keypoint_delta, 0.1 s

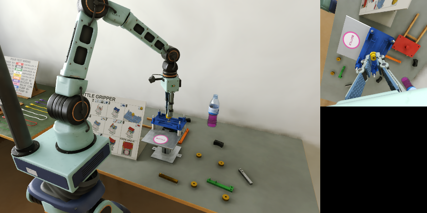R 46 505 918, 0 100 0, -27 0 96, 16. Base. Camera 743, 0 46 89, 100 0 0

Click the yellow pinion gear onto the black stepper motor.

R501506499497499509502499493 B500500500
